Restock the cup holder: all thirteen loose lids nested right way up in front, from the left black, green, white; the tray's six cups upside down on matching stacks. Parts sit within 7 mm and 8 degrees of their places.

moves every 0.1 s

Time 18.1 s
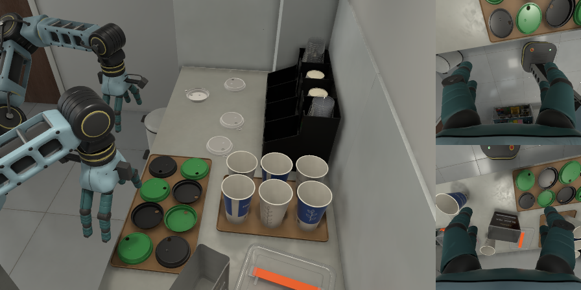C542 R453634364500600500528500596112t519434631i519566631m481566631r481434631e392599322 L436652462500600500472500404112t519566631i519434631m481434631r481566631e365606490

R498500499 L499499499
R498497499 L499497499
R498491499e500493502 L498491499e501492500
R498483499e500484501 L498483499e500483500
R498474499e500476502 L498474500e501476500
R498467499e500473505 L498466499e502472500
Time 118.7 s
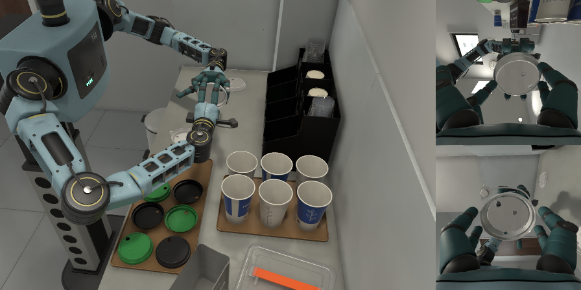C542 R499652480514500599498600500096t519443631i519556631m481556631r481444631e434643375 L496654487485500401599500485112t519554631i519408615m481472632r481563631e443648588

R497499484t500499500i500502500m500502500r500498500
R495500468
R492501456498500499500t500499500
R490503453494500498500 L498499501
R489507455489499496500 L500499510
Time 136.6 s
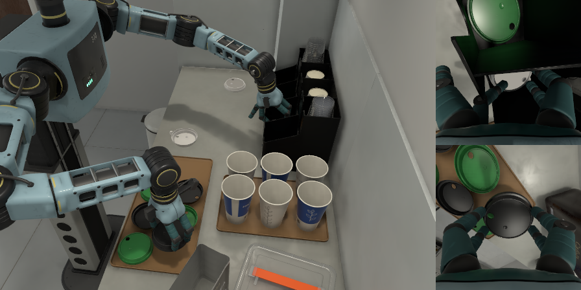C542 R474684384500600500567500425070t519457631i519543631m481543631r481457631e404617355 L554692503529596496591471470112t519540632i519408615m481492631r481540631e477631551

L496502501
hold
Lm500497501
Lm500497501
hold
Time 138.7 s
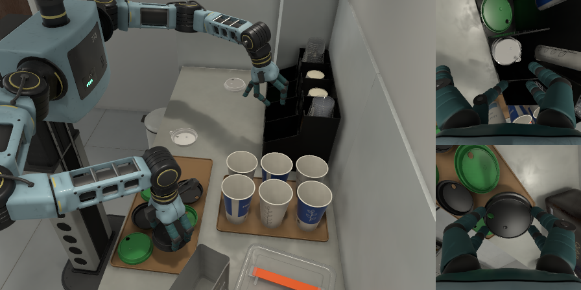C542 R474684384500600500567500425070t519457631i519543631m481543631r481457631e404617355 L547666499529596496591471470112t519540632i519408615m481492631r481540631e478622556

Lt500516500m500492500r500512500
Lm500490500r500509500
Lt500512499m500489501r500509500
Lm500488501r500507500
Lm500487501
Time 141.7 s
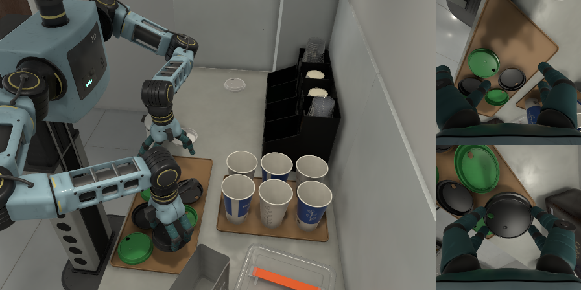C542 R474684384500600500567500425070t519457631i519543631m481543631r481457631e404617355 L466683448505600500588496547112t519556631i519408615m481460631r481563631e474637525

L445514459499482506500
L454511467499485505500
L470507479
hold
L494501497
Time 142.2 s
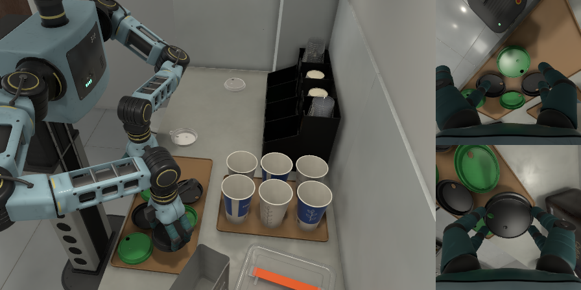C542 R474684384500600500567500425070t519457631i519543631m481543631r481457631e404617355 L451687437500600500580500560112t519556631i519408615m481460631r481563631e467641511

hold
hold
hold
L499514501
L500528501
L500538502
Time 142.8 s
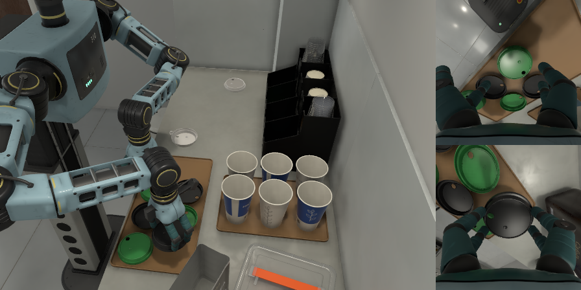C542 R474684384500600500567500425070t519457631i519543631m481543631r481457631e404617355 L451690436499600500580500560112t519556631i519408615m481460631r481563631e466642511

L500539502
L499533502
Rt499505500i501491500m501491500r501509500 L499526501
L499516501
L499508501
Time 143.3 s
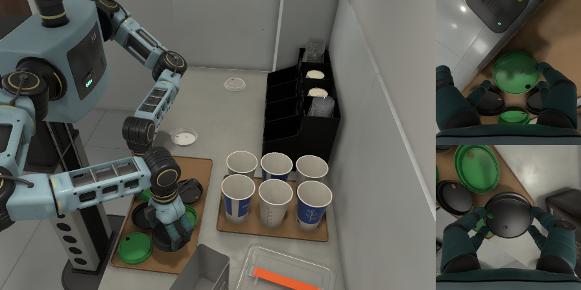C542 R474684384500600500567500425070t519457631i519543631m481543631r481457631e404617355 L451703437499600500580500560112t519556631i519408615m481460631r481563631e464646512

hold
hold
hold
L500500503500499499500
L500500505
hold
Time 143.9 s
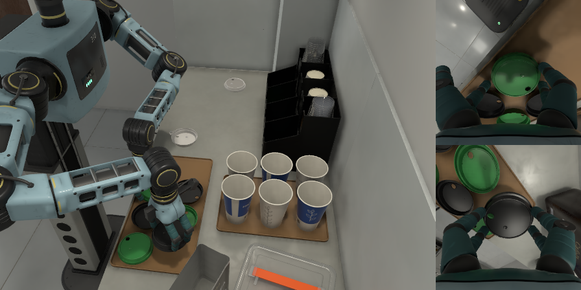C542 R474684384500600500567500425070t518457631i519543631m481543631r481457631e404617355 L452704437500600500580500560112t519556631i519408615m481460631r481563631e464647513

L500499503
L500499502
hold
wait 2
Lt500497500m500507500r500497500
Lm500513500
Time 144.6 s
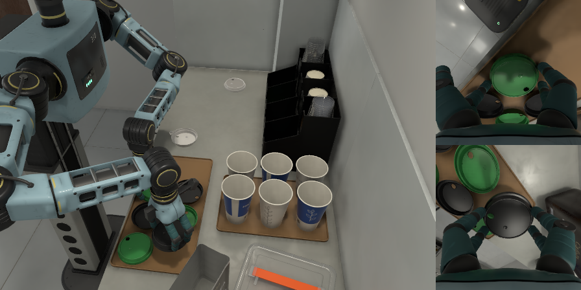C542 R474684384500600500567500425070t518457631i519543631m481543631r481457631e404617355 L452704438500600500580500561112t519555631i519408615m481461631r481563631e465647513

Lt500498500
hold
Lm500510499r500498501
Lm500513498r500496502
Lt500498501r500494503
Lt500497501r500491503
Lt500495501r500488503
Lt500494501r500487503
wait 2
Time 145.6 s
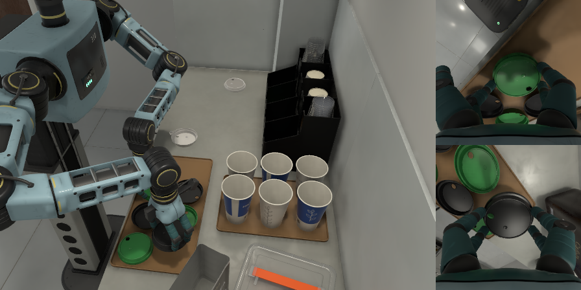C542 R474684384500600500567500425070t518457631i519543631m481543631r481457631e404617355 L452704438500600500579500561112t519553631i519408615m481470632r481562631e465647513

L499492501500501500500
L500482502
L505469508500503499500
L512462516499505499500
L524464529499508498500
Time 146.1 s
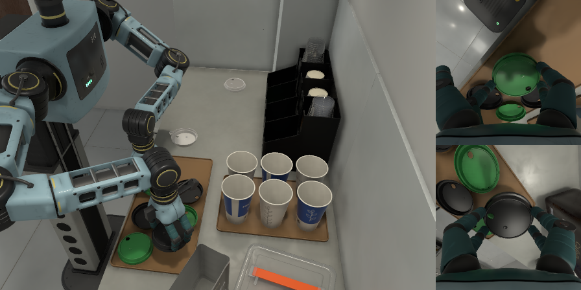C542 R474684384500600500567500425070t518457631i519543631m481543631r481457631e404617355 L453696439501600500581499558112t519552632i519408615m481470632r481561632e467644515

L535472541500511497500
L542479550501514496500
L545482553501515495500
L546483554501516495500
L547483554501516495500
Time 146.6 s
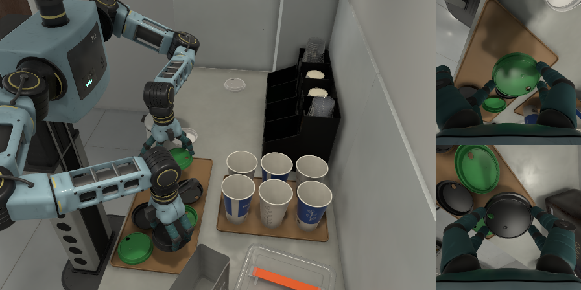C542 R474684384500600500567500425070t518457631i519543631m481543631r481457631e404617355 L470687457506600498590495543112t519552632i519408615m481470632r481561632e475638534

L547483555501516495500
L547483555501515495500
L546483555502515495500
L546483555502515494500
L546484554502515494500
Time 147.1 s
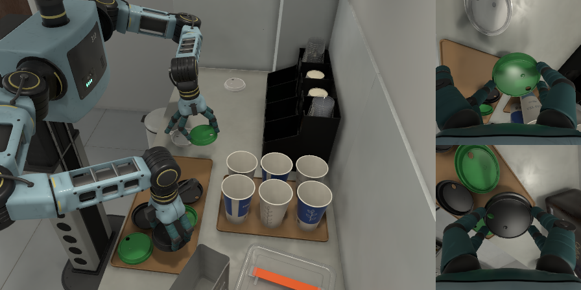C542 R474684384500600500567500425070t518457631i519543631m481543631r481457631e404617355 L487681476512599497596489525112t519552632i519408615m481470632r481561632e476631556

L546483554502515494500
L546483554503515495500
L546483555503515495500
L546483555503515494500
L546483554503515494500
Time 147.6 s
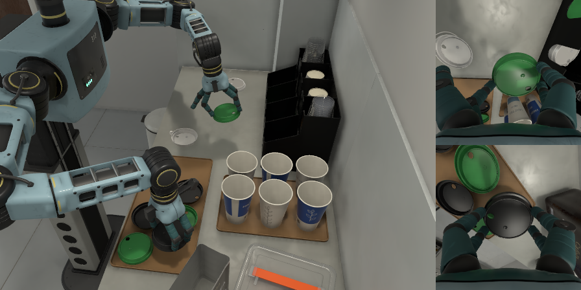C542 R474684384500600500567500425070t518457631i519543631m481543631r481457631e404617355 L508674500519598497598481501112t519552632i519408615m481470632r481561632e470624573

L546484555503515494500
L546484554503515494500
L546483554503515494500
L545483553503514494500
L541485548503513495500
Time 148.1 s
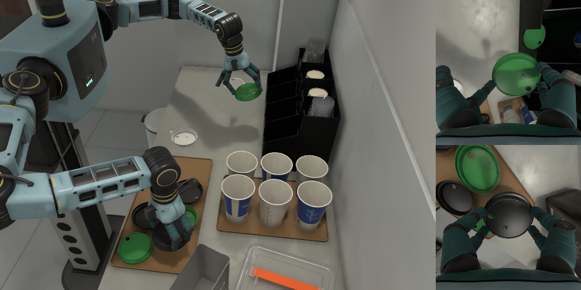C542 R474684384500600500567500425070t518457631i519543631m481543631r481457631e404617355 L528667521525597496595475480112t519552632i519408615m481470632r481561632e465620582

L534487541503511495500
L522491528
hold
hold
L500499501501501499500
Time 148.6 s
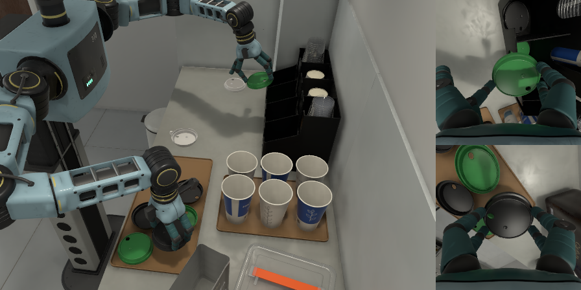C542 R474684384500600500567500425070t518457631i519543631m481543631r481457631e404617355 L537664532528596495591472470112t519552632i519408615m481470632r481561632e463618585

hold
hold
hold
hold
hold
R502501517 L514503498
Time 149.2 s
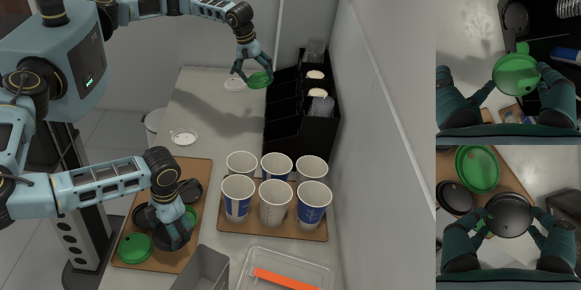C542 R474684384500600500567500425070t518457631i519543631m481543631r481457631e404617355 L537664532529596496591471469112t519552632i519408615m481470632r481561632e463618584

R505503534 L530506496
R508506552 L544510494500499500500
R510507562 L548515494
R510507568e546513516 L540527495
R510507570501500499500 L527539497
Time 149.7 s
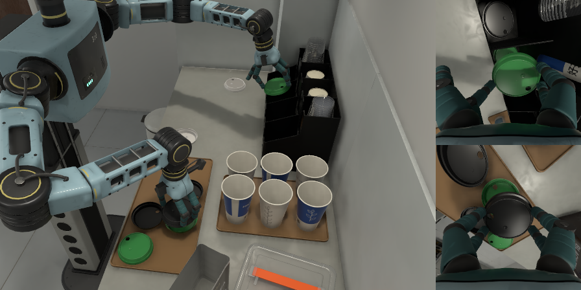C542 R478687406499600500566500425070t518457631i519543631m481543631r481457631e416621358 L554671529528596496591472470112t519552632i519408615m481470632r481561632e471620573

R509506571 L514548499
R509507571 L506552500500500500500
R509507571 L503551501501500505500
R510507571 L503547500502500511500
R510507571 L502539500502500512500
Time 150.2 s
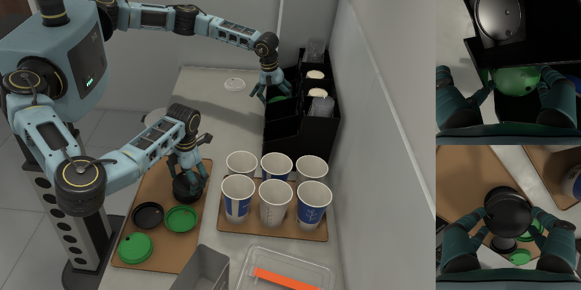C542 R483690434500600500566500425070t518457631i519543631m481543631r481457631e436628370 L557690529521598497593479469112t519552632i519408615m481470632r481561632e474627563

R511508570 L500531499501500510500
R510510568 L498519499
R508514564 L497509500
R505522547
R502530528 Lt500502499r500500499
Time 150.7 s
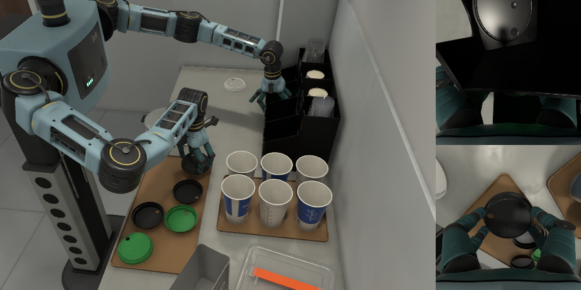C542 R486695457500600500567500425070t518457631i519543631m481543631r481457631e451633390 L557697529514599497594486469112t519552632i519408615m481470632r481561632e477629554

R501530512 Lt499503499i500501501r500499499
R500526503 Lt499503499i500503503r500498499
R499516499 Lt499500499i500504504r500494500
R499508499 Lt500496500i500505504r500490502
Lt500493501i500502502r500486504
